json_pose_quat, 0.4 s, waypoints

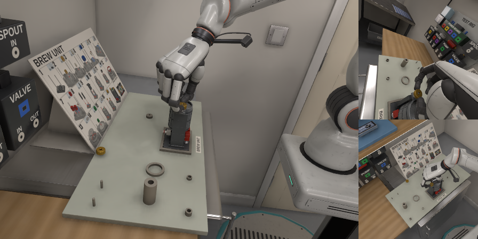R 551 89 1007, 0 0 -100, 55 83 0, 2, tips 13 49 154, 36 82 156, 9 63 99, -14 59 88, -31 57 79. Base. Camera 497 716 1342, 7 -86 -51, -98 -15 12
{"arm": {"position": [0.551, 0.089, 1.007], "rotation": [0.000, 0.289, 0.957, 0.000], "gripper": 0.002, "thumb": [0.013, 0.049, 0.154], "index": [0.036, 0.082, 0.156], "middle": [0.009, 0.063, 0.099], "ring": [-0.014, 0.059, 0.088], "little": [-0.031, 0.057, 0.079]}, "base": [0.000, 0.000, 0.000]}

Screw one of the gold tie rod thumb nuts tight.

{"arm": {"gripper": 0.000, "thumb": [0.026, 0.052, 0.152], "index": [0.027, 0.078, 0.153], "ring": [-0.014, 0.059, 0.087], "little": [-0.030, 0.057, 0.079]}}
